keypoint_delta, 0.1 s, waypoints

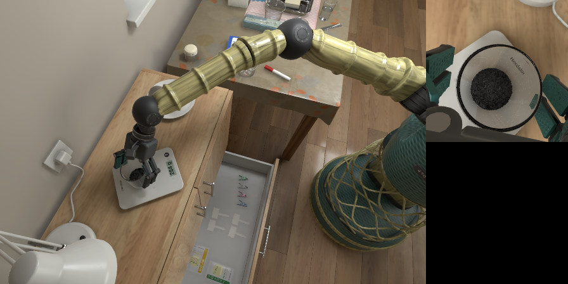R -255 766 282, -32 81 -50, -84 0 54, 106. Camera 1518, 0 89 46, 100 0 0

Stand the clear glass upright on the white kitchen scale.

R507479512501502502501502501
